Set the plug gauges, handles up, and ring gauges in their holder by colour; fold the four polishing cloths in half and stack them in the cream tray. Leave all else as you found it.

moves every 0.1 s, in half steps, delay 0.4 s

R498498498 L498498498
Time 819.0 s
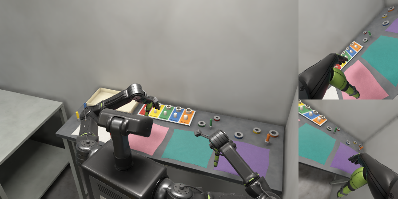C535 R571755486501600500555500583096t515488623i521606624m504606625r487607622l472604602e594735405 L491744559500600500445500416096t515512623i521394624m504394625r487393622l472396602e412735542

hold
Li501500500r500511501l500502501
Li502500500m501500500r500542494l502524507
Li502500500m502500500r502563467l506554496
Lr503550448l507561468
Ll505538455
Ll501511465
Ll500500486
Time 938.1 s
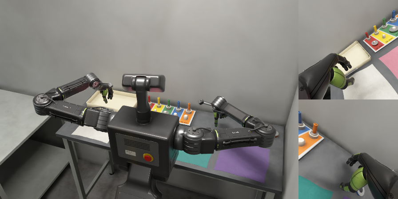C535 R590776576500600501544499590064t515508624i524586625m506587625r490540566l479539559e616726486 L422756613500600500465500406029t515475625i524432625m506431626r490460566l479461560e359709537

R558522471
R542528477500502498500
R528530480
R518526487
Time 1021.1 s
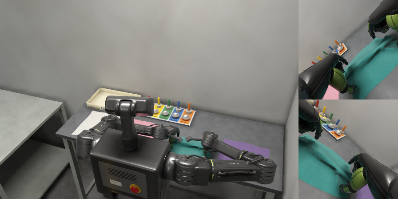C535 R564788539505597522522477595049t515503624i515591625m506543574r490540566l478539560e603734446 L521789551512597521454524415049t515497624i515409625m507457574r490460566l479461559e433755549

R496500499502500498500 L496498497502500498500
hold
hold
hold
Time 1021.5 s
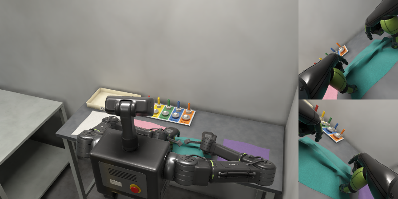C535 R562788541506595530521470593049t515503624i515591625m506543574r490540566l478539560e602736445 L522789550514595527454530416049t515497624i515409625m507457574r490460566l479461559e433756548

L498500500
R498498500
R498500500 L498502500
R498502500 L498502500
R497502495 L498502498
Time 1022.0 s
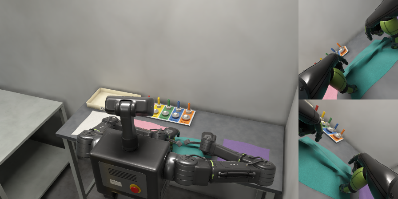C535 R562789541507595530521469593049t515503624i515591625m506543574r490540566l478539560e602736445 L521790550515595527454531417049t515497624i515409625m507457574r490460566l479461559e433756548

R494504489 L497504495
R492504485 L493504491
R491504480t501497500 L492504487t501501500
R491504480 L492504487
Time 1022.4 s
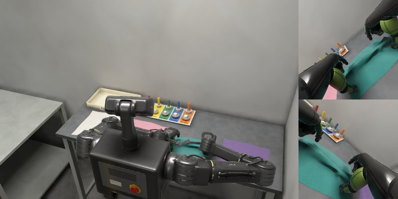C535 R562789541507595530521469593049t515503624i515591625m506543574r490540566l478539560e602736445 L521790550515595527454531417049t515497624i515409625m507457574r490460566l479461559e433757548

R491506478t501493500 L494504485t501505500
R491508478t502492499 L494504485t501507500
R491508478t502490499 L492506485t501509500
R491508478t502488499 L492506485t502511499
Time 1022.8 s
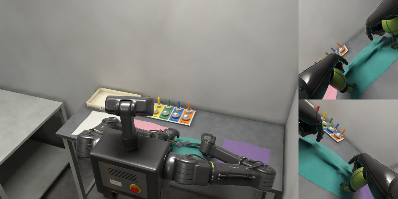C535 R561789538507595530521469593044t514508625i515591625m506543574r490540566l478539560e602739442 L521790549515595527455531417044t514492625i515409625m507457574r490460566l479461559e433757548

R489508478t501486499 L492506485t502513499
R490510476t501484499 L492506485t502515499
R490510476500502500500t501483499 L492506485t502516498
R490512476t501482498 L493508483t502517498
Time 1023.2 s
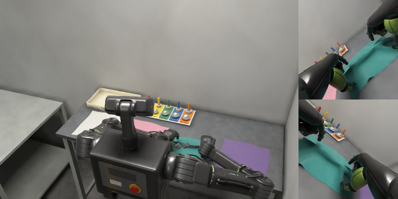C535 R560789534507595530521469593042t515510624i515591625m506543574r490540566l478539560e598751435 L520790546515595527455531417041t514489625i515409625m507457574r490460566l479461559e433758547

R490512476t501480498 L493508483t501518498
R490512474t502479498 L493508483t502518498
R488512474t502478497 L491508482t502519498
R491514478t501478497 L493508483t502519497
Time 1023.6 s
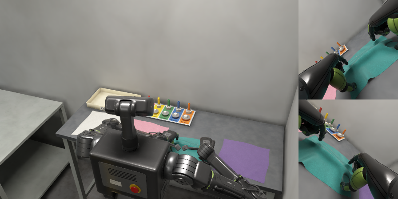C535 R559789531507595531521469593042t515510625i515591625m506543574r490540566l478539560e593761430 L519790545515595527455531417043t515491624i515409625m507457574r490460566l479461559e433759547

Rt501477496
L495510491
Rt501476495
Rt502477495 Lt502514497
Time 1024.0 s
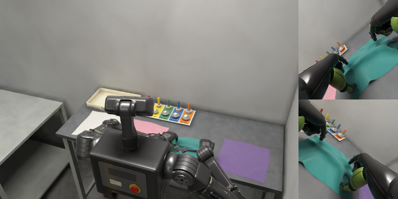C535 R557789527507595531521468592044t515508625i515591625m506543574r490540566l478539560e583774425 L518790542515595527455531417046t515494624i515409625m507457574r490460566l479461559e434759547

Rt503478495e403580496 Lt502513497
R495508493t502481496e394586503 L497502493t502512497
R493500493t502486497e463528506 L495494495t503511498
R498486500498500500500t502489497e523486510 L498482498500500500500t502508498
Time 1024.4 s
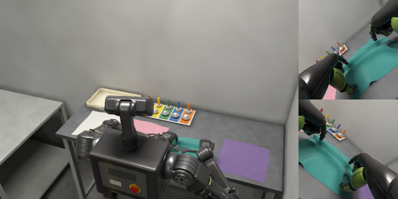C535 R557789527507595531521468592046t516506624i515591625m506543574r490540566l478539560e580777424 L518790542515595527455531417049t515497624i515409625m507457574r490460566l479461559e434760547

R501476504498500500500e539474521 L502472502t500499500
R502470511496500501500t499506502e541472533 L503470509496500501500t498492503
R505474517492500501500t498511504e539474543 L502476514491502505500t498491503
R509484522486500502500t497510503e540470551 L503486521487502508500
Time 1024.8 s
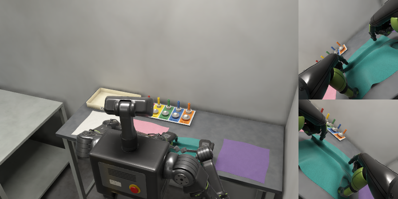C535 R557788526506595529521470593061t518491621i515591625m506543574r490540566l478539560e570786426 L518789541514595527454530416059t518507621i515409625m507457574r490460566l479461559e434759547

R512492526481500505500e540466553 L504494523482500509500
R516498527481500505500e528470553 L506498523482500509500
R516498527481500505500e524472551 L508498524482500509500
R514498527479500505500e524470553 L506498523482500509500
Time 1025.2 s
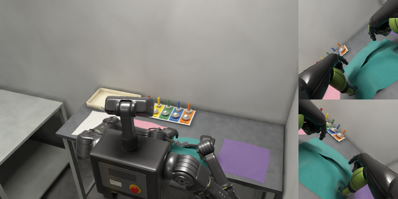C535 R558784529506597525521475594053t516499624i515591625m506543574r490540566l478539560e576782432 L519784544512597522453525415051t516499624i515409625m507457574r490460566l479461559e435756548

R514498527479500505500e516474551 L506498523482500509500
R512502526481500505500 L506502523482500509500
R510506524481500505500e505482543 L507506521482500509500
R507512521481498503500e508480538 L505512519484500510500
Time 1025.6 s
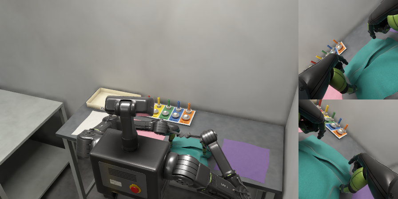C535 R562784535502600510522490597049t515503624i515591625m506543574r490540566l478539560e583775444 L520785549505600508452510413049t516497624i515409625m507457574r490460566l479461559e435754549

R503514517483500503500e505482531 L505514517487500508500
R500514510487500504500e502486523 L504516511489500506500
R499512508489500502500e503488517 L501514508491500505500
R499510506492500501500e504488513 L499510504493500503500
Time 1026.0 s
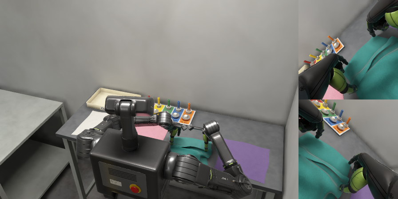C535 R565785540499600494522506597049t515503624i515591625m506543574r490540566l478539560e586770455 L522786553497600495452494413049t516497624i515409625m507457574r490460566l479461559e437752549

R499504504e505488507 L499506504496500501500
R498502502498500500500e504492503 L500502502498500502500
R498500500e501498504 L498500500498500502500
L498498500
